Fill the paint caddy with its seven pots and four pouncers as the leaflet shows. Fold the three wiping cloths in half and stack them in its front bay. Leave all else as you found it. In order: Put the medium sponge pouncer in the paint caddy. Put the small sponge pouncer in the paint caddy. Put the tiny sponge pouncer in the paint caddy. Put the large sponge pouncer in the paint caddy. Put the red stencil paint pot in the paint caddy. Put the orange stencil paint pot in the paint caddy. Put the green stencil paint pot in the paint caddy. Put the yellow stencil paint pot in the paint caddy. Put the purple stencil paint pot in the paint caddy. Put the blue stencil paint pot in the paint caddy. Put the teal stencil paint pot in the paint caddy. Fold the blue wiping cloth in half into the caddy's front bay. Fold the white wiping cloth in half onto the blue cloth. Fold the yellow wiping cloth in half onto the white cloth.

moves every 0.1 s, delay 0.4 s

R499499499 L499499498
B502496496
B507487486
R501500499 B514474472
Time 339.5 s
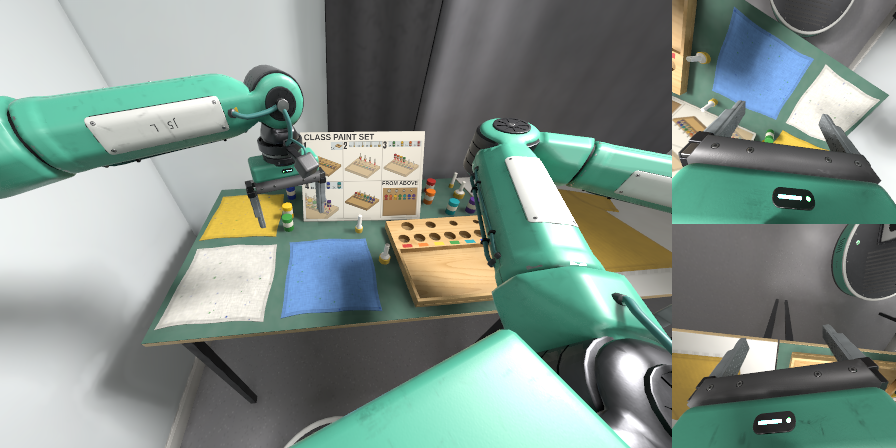C542 R655597305500600500408500460110e579542357 L477571342500600499408499461110e398523296

B520461459
L505501503 B524452450
B527447444
B527446442
B525448444
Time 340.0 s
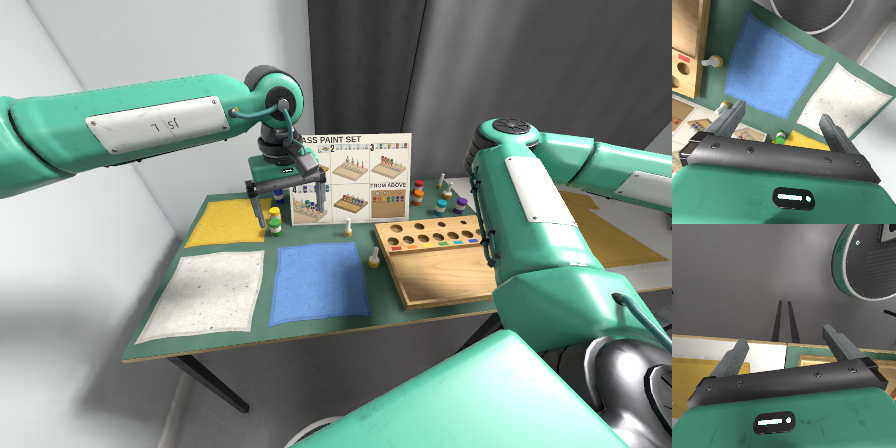C541 R655597306500600500408500460110e580542358 L478571343500600499408500461110e399524297

B523453450
B519463460
B513476474
B506489487
L496498496
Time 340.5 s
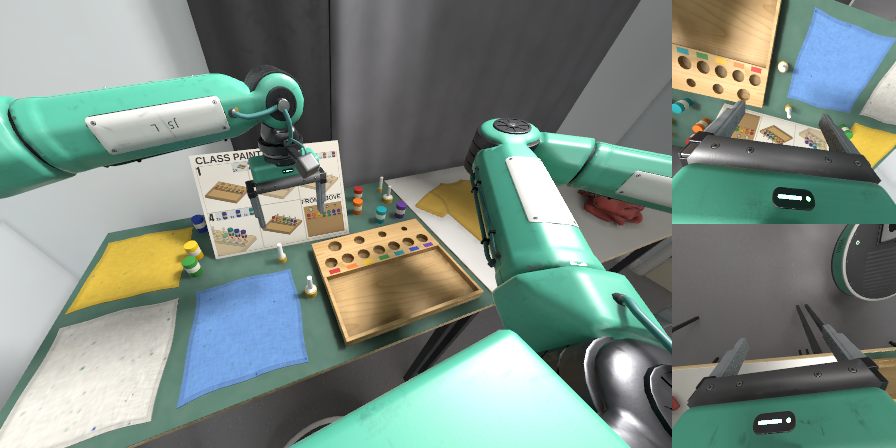C542 R655598305500600500408500460110e579542356 L477571342500600499408499461110e397523295

hold
hold
hold
hold
R500499499
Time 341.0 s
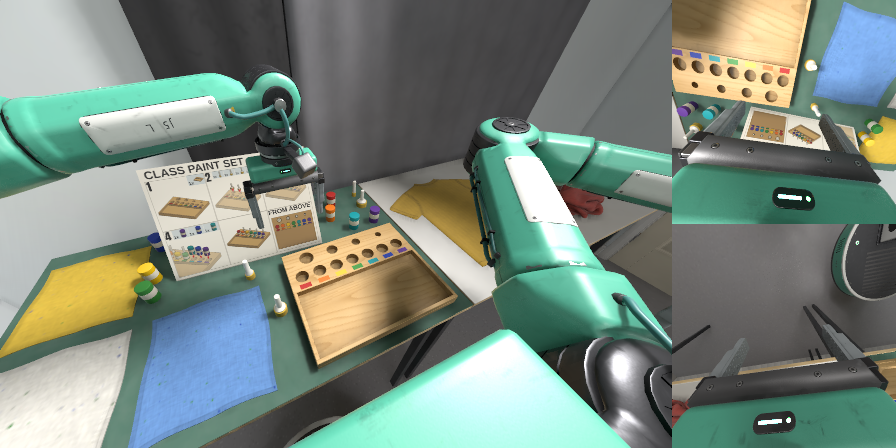C542 R655597305500600500408500460110e579542357 L477571342500600499408500461110e398523296

hold
hold
hold
hold
L499501497500498500500
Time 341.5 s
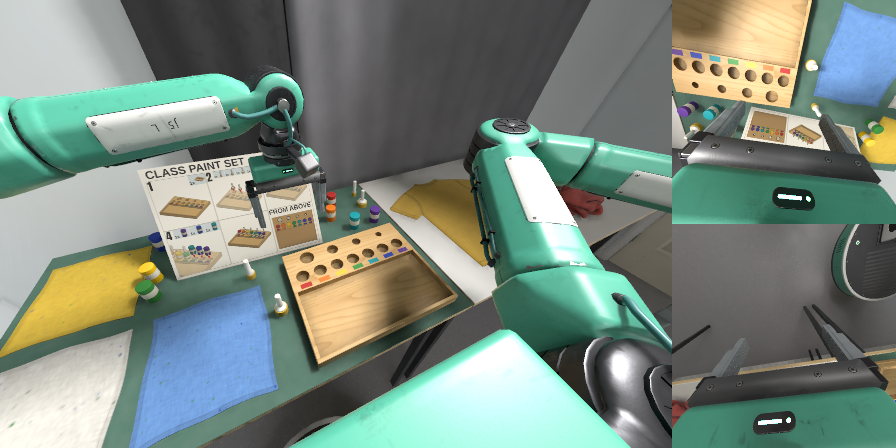C542 R655597305500600500408500460110e579542357 L477571342500600499408499461110e398523296

L498502496500495500493
L496505493500490500500
L495507491500486500493
L494508489500483500500
L494509489501482500494
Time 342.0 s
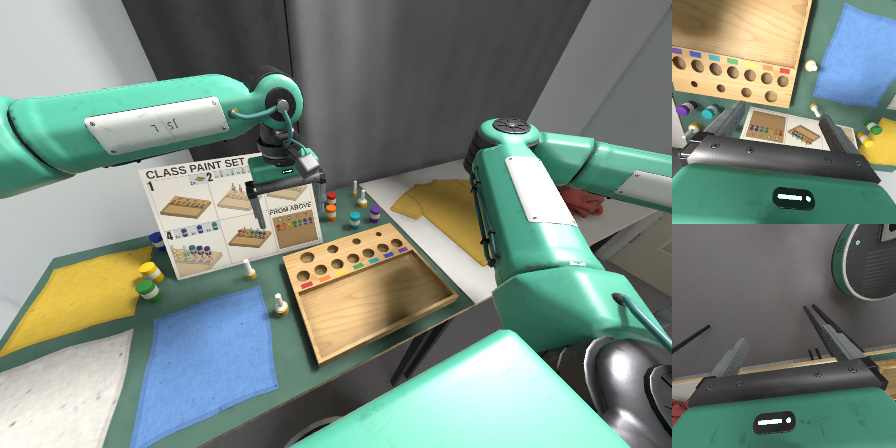C542 R655597305500600500408500460110e579542357 L477572342500600499409499458103e397524296

L494510488501481500500
L494510488500481499493
L494510488500481499500
L494510489500481500494e493498495
L494510489500481500500e494497495
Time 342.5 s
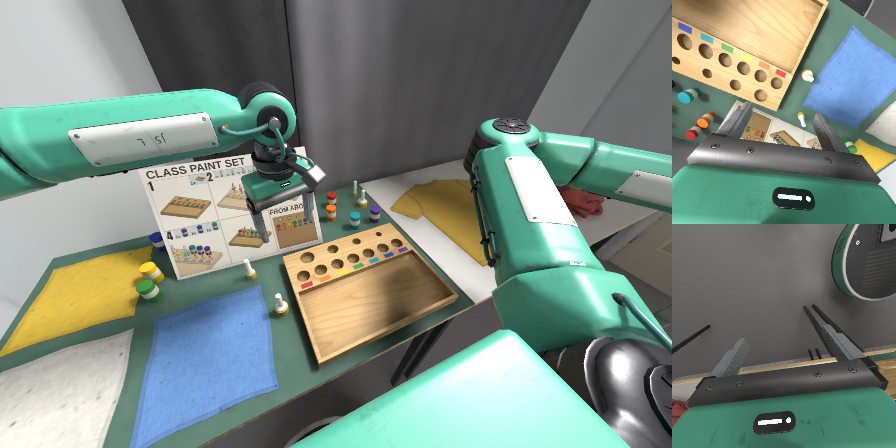C542 R655597305500600500408500460110e579542357 L475577337500600499426499433090e393523293

L494509488500481500494e493498495
L494510488500480500500e493499495
L494510489500481500493
L494509490500481500500
L495508490500481500494
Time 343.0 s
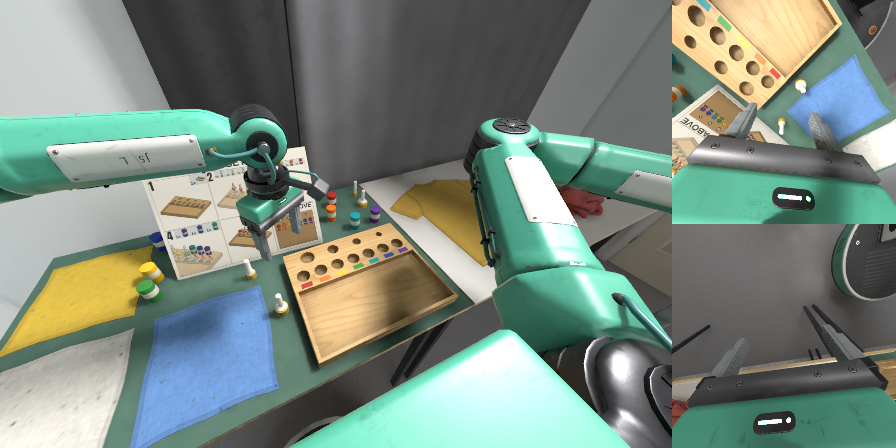C542 R655598306500600500408500460110e579542357 L472583332500600499453499412071e389523290

L496508491500481499500
L496508492501481499493
L496508493501481500500
L496509493500481500497
L495515491500481500500e498500498
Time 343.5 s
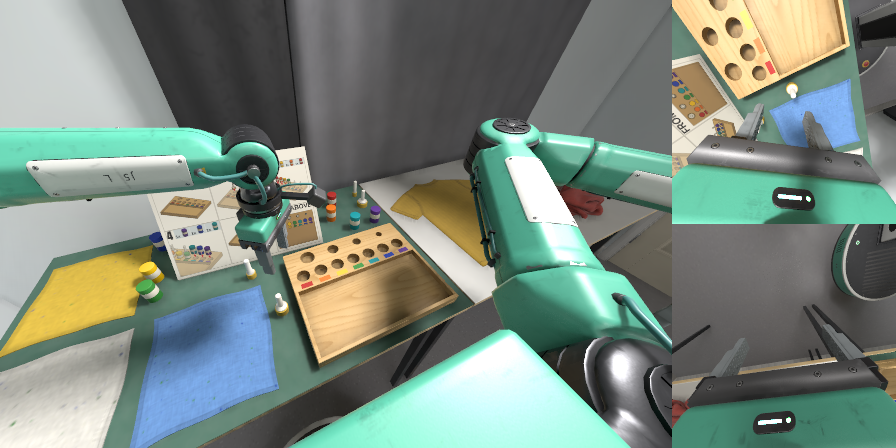C542 R655597306500600500408500460110e579542357 L469588327500600499486499401058e386522288

L495523489500481500500e497503499
L495526490500482500500e498506501
L497524494500484499497e499508503
L499517497500489499500
L499511498500493500500
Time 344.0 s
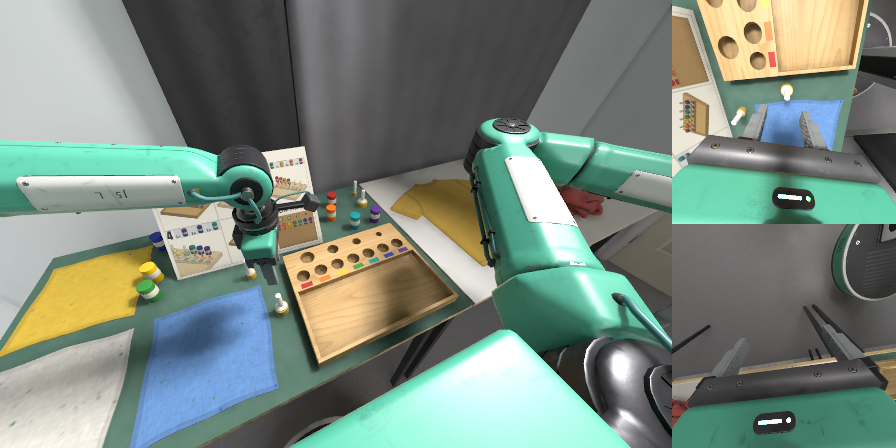C542 R655597306500600500408500460110e579542357 L467595323500600500521500402048e384522287

hold
L500501499
hold
hold
hold
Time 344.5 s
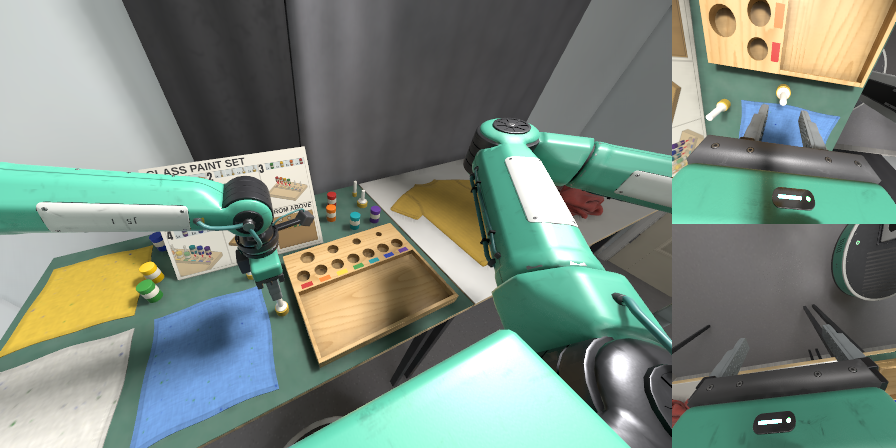C542 R655597306500600500408500460110e579542357 L466604322500600500539500408045e384524287

hold
L499499498
L499498497
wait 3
L499502499
L499505499500500500495
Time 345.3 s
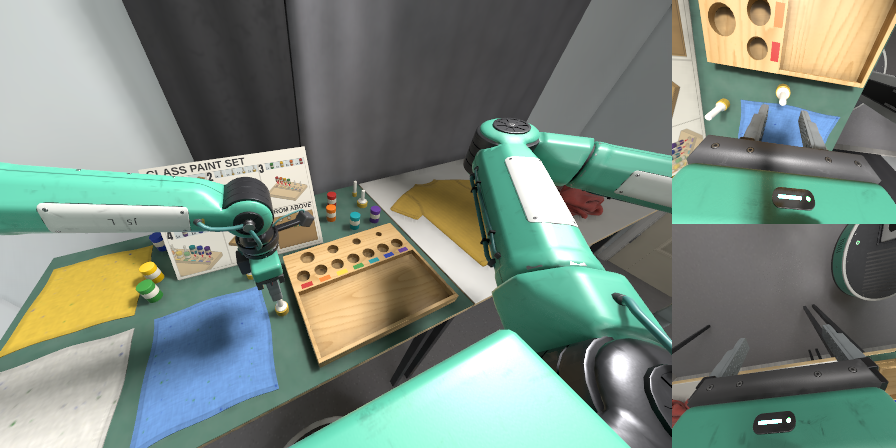C542 R655597306500600500408500460110e579542357 L467603322500600500539500408045e384524287

L499510499
L500515499500500500495
L500519499
L500521499500500500496
L499520499
L499517499
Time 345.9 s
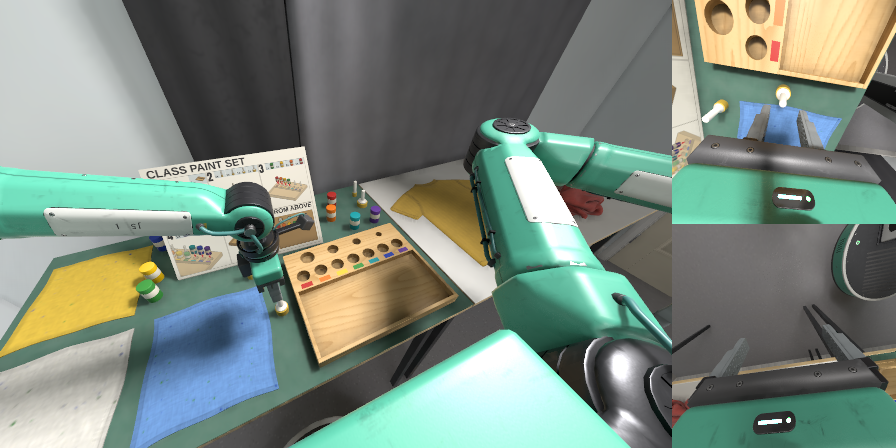C542 R655597306500600500408500460110e579542357 L466608322500600500539500408035e384527289

L500512499
L500507499
hold
L499500499
hold
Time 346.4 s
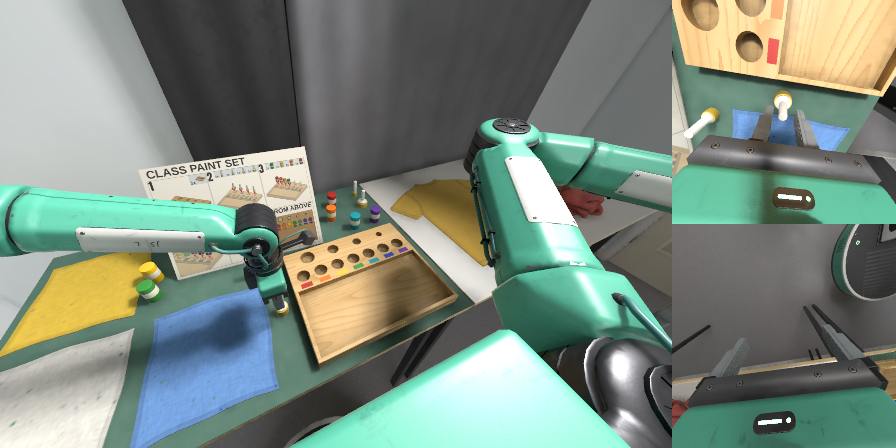C542 R655597306500600500408500460110e579542357 L466618322500600499539500408031e385532291

hold
L500499499501499500497
hold
L500499498500500500500
L499499498500501500497
hold
L500499499500500499497
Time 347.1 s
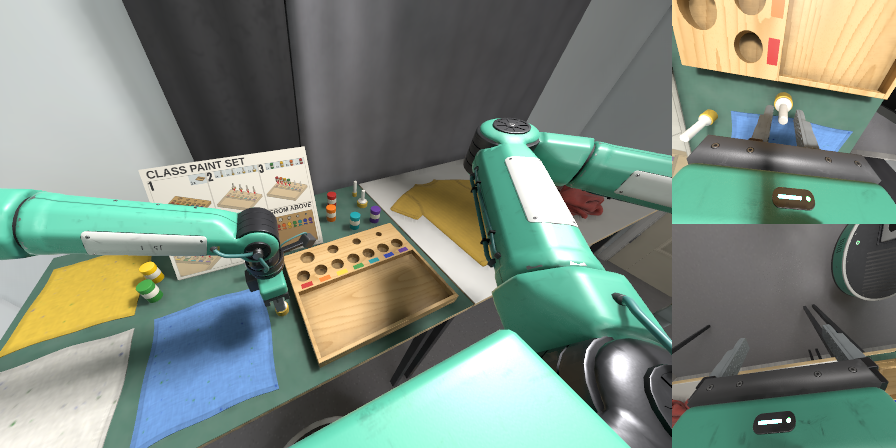C542 R655597306500600500408500460110e579542357 L466618322500600500540500408028e385532291

hold
L499500499500500500497
L499500499
L500499499500500500497
L500499499
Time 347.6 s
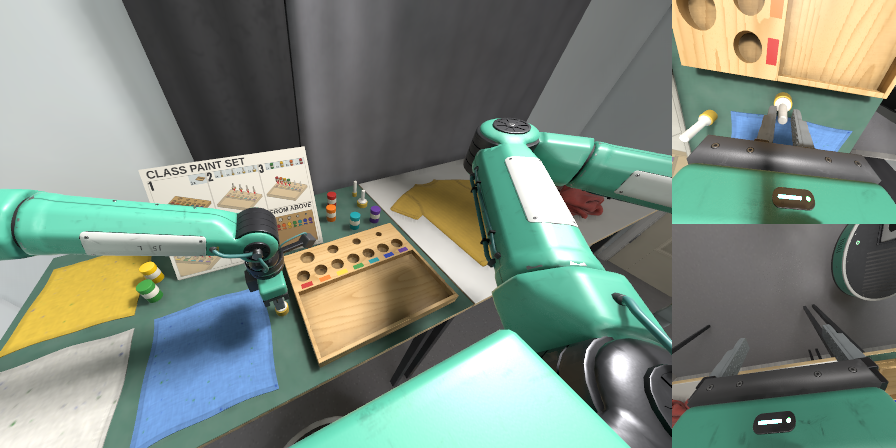C542 R655597306500600500408500460110e579542357 L466618322500600500539500408022e384533291

L499499499500500500497
hold
L499499498500500500497
hold
L500499499501500500497
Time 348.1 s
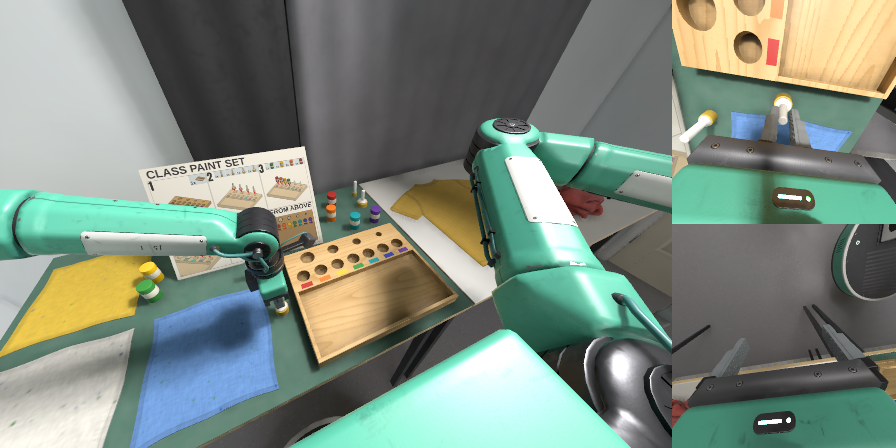C542 R655597306500600500408500460110e579542357 L466618322500600500539500408013e385533291

hold
hold
L500500499500500500497
hold
hold
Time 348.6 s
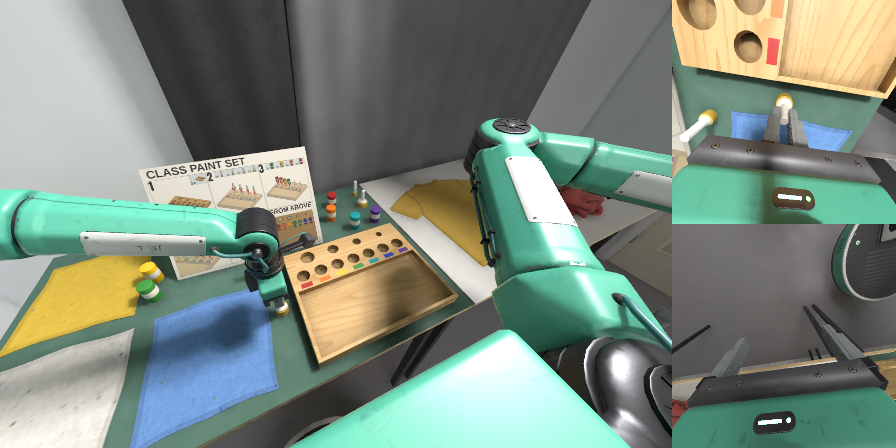C542 R655597306500600500408500460110e579542357 L466618322500600500539500408010e385533291

L499495498
L499489498
L499480499
L500473500e501484495
L504470505
L508472511
L513481518499499500500
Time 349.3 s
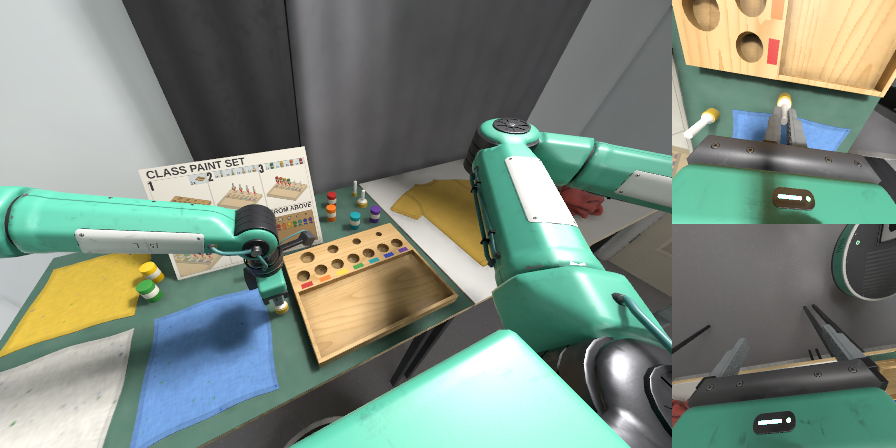C542 R655597306500600500408500460110e579542357 L466614322500600500539500408009e384530290

L518490524
L520497528500500500500
L521499529
L520499528
L520499527
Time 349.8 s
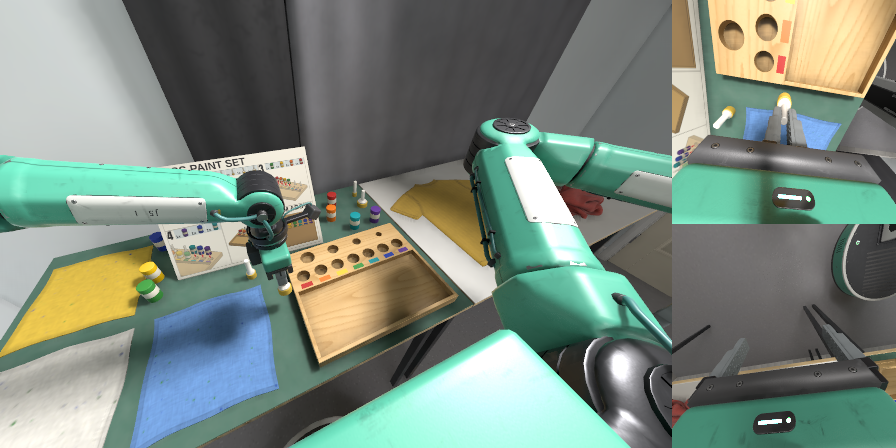C542 R655597306500600500408500460110e579542357 L472603330500600499540499408009e390526292

L520500527
L520500528
L520499528
L520499528
L520500528
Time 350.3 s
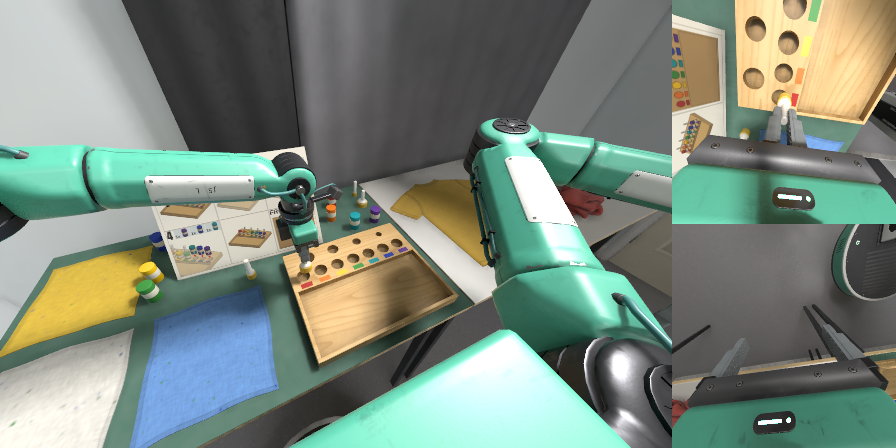C542 R655597305500600500408500460110e579542357 L482603345500600499539499408009e403529300

L519501527
L517507523
L513513517
L507514509
L502510503
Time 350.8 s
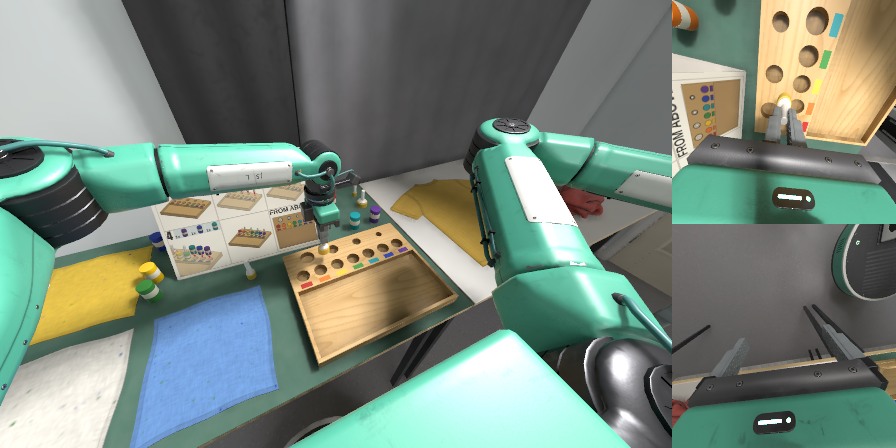C542 R655597305500600500408500460110e579542357 L493603360500600499539499408009e419534307

L499505500
hold
hold
hold
hold
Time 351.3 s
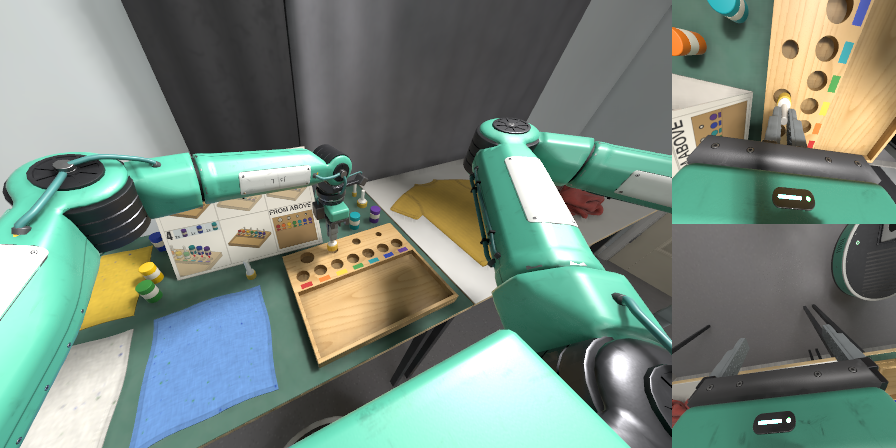C542 R655597305500600500408500460110e579542357 L497609366500600500539500408009e425538309

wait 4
L500500499
L500502500
L500503501
L500502501
hold
hold
L499499499
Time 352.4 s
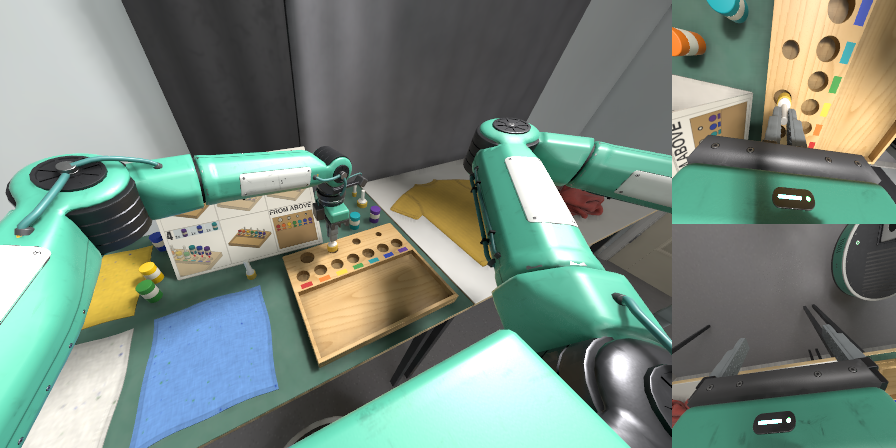C542 R655597305500600500408500460110e579542357 L497610366500600500539500408009e425539309

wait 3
L500500499
L500500500
L499502500
L499504499
L499506498
L500506498
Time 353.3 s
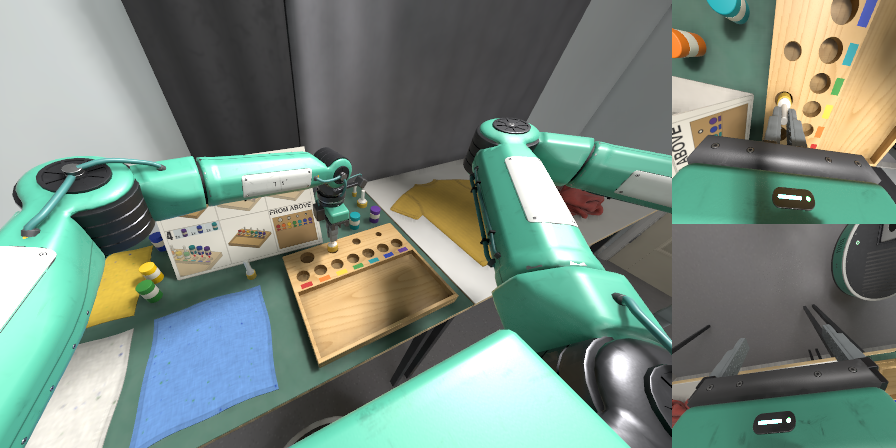C542 R655597305500600500408500460110e579542357 L497611367500600500539500408009e426540309

L500505499
L500505499e503501500
L499504499
hold
L499500499
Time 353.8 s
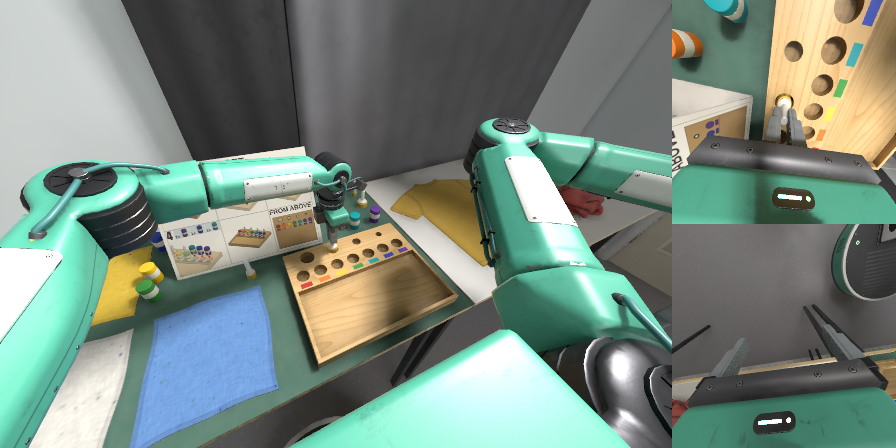C542 R655597305500600500408500460110e579542357 L497614367500600500539500408009e426541309

hold
hold
L499500499500500500523
hold
hold
hold
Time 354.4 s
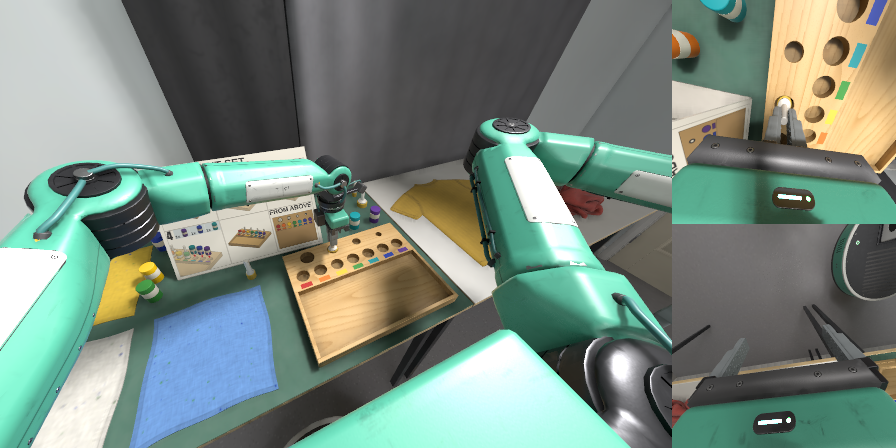C542 R655597305500600500408500460110e578542357 L497615367500600500539500408009e426541310

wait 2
L500495498
L500489498
L499479498
L498471498
L492467496
